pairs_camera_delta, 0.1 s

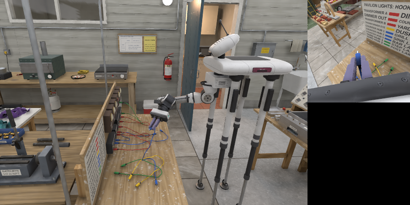R -10 148 1117, -49 73 -47, -82 -22 52, 13. Base. Camera 889, 1 -93 -37

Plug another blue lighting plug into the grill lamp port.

position x=+4 y=-56 z=-12 rotation rx=-3.8 ry=+6.2 rz=+5.4 grip=-13 | base forward=+0 left=+0 turn_left=+0.0
